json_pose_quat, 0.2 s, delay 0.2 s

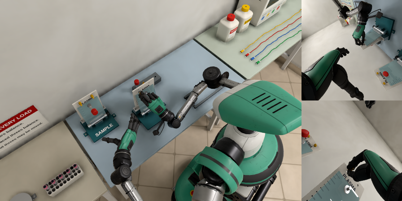R 557 91 214, 98 -19 -2, 9 37 93, 3, tips 14 37 124, 24 52 125, 5 58 125, -10 43 56, -22 42 51. L 469 327 327, 95 -18 -25, 19 98 1, 96, tips 15 27 114, 21 -121 115, 4 -122 115, -13 -122 112, -28 -117 92. Base. Camera 79 531 1201, 36 -38 -85, -76 -65 -3
{"right": {"position": [0.557, 0.091, 0.214], "rotation": [0.615, 0.454, 0.552, 0.333], "gripper": 0.003, "thumb": [0.014, 0.037, 0.124], "index": [0.024, 0.052, 0.125], "middle": [0.005, 0.058, 0.125], "ring": [-0.010, 0.043, 0.056], "little": [-0.022, 0.042, 0.051]}, "left": {"position": [0.469, 0.327, 0.327], "rotation": [0.610, 0.076, 0.787, -0.055], "gripper": 0.096, "thumb": [0.015, 0.027, 0.114], "index": [0.021, -0.121, 0.115], "middle": [0.004, -0.122, 0.115], "ring": [-0.013, -0.122, 0.112], "little": [-0.028, -0.117, 0.092]}, "base": [0.000, 0.000, 0.000]}

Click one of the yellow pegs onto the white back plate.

{"right": {"position": [0.566, 0.086, 0.214], "rotation": [0.618, 0.452, 0.549, 0.335], "gripper": 0.000, "thumb": [0.016, 0.050, 0.120], "index": [0.022, 0.046, 0.123], "middle": [0.005, 0.049, 0.121], "little": [-0.021, 0.041, 0.052]}, "left": {"position": [0.468, 0.327, 0.327], "thumb": [0.015, 0.028, 0.113], "ring": [-0.013, -0.123, 0.112], "little": [-0.029, -0.118, 0.092]}}
